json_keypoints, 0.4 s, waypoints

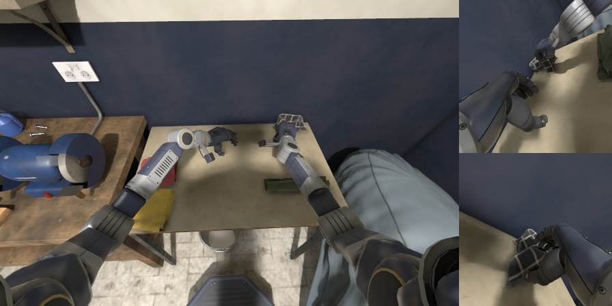R 743 -291 870, 54 -15 -83, 80 -23 56, 59, tips 15 10 125, 21 84 125, 4 84 125, -12 85 122, -28 87 109. L 614 -27 932, 20 -28 -94, -54 77 -34, 50, tips 15 -14 124, 21 -79 125, 4 -80 125, -12 -80 122, -27 -81 109. Base. Head -3 50. Camera 112 -5 1504, 64 -3 -77, -5 -100 0
{"right": {"points": [678.4, -272.2, 969.3, 711.2, -281.6, 847.6, 774.6, -299.6, 892.1], "thumb": [14.5, 9.6, 124.5], "index": [21.0, 83.8, 125.3], "middle": [4.0, 84.4, 125.0], "ring": [-12.2, 84.7, 121.6], "little": [-27.8, 86.9, 109.2]}, "left": {"points": [590.2, 7.0, 1045.1, 595.0, 0.0, 920.4, 632.8, -53.6, 944.4], "thumb": [15.4, -14.3, 124.2], "index": [20.8, -78.8, 125.2], "middle": [3.8, -79.5, 125.2], "ring": [-12.3, -79.9, 121.5], "little": [-27.3, -81.5, 109.3]}, "base": [0.0, 0.0, 0.000], "head": [-0.054, 0.872]}

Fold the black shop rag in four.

{"right": {"points": [687.6, -276.5, 950.8, 718.9, -284.0, 828.5, 783.5, -301.4, 872.2], "thumb": [14.6, 9.4, 124.5], "index": [21.0, 84.0, 125.3], "middle": [4.0, 84.6, 125.1], "ring": [-12.2, 85.1, 121.6], "little": [-27.6, 86.2, 109.1]}, "left": {"points": [590.2, 7.4, 1045.0, 594.8, 0.3, 920.3, 632.8, -53.6, 944.5], "thumb": [15.5, -14.0, 124.3], "index": [21.3, -79.0, 125.3], "middle": [3.8, -78.8, 125.2], "ring": [-12.4, -79.8, 121.5]}, "base": [-0.1, 0.2, 0.000]}
